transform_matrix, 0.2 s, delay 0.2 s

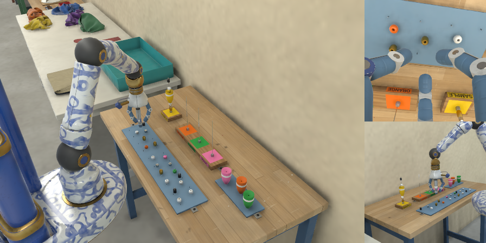R 448 152 118, 0 0 -100, 64 77 0, 33, tips 0 -26 147, 20 12 147, -20 12 147. Base. Camera -287 -910 979, 56 60 -57, 71 -71 -5
matrix: -0.767 0.641 -0.005 0.448 0.641 0.767 0.002 0.152 0.005 -0.002 -1.000 0.118; gripper: 0.033; thumb: 0.000 -0.026 0.147; index: 0.020 0.012 0.147; middle: -0.020 0.012 0.147
base: 0.000 0.000 0.000

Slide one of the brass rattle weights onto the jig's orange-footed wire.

matrix: -0.715 0.700 0.001 0.451 0.700 0.715 0.003 0.151 0.001 0.003 -1.000 0.069; gripper: 0.018; thumb: 0.000 -0.018 0.144; index: 0.010 0.006 0.142; middle: -0.010 0.006 0.142
